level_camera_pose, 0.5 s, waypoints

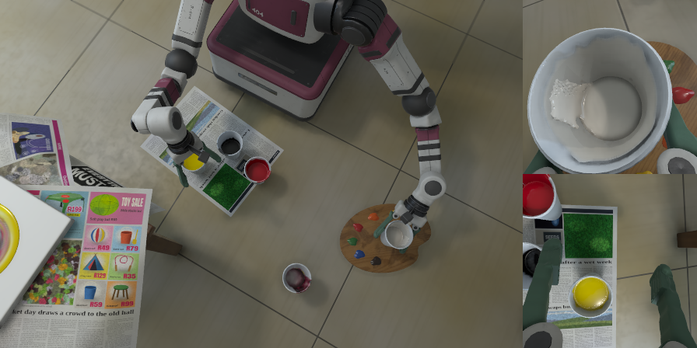R -180 1047 290, 26 91 -33, -78 0 -63, 100. L 381 1172 102, -43 59 -68, -85 0 53, 71. Camera 1245, -1 97 26, 100 1 0
R455762322526591467422500437100 L595793276457559432415500553071

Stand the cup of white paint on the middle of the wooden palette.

L595793275457559432415500553071
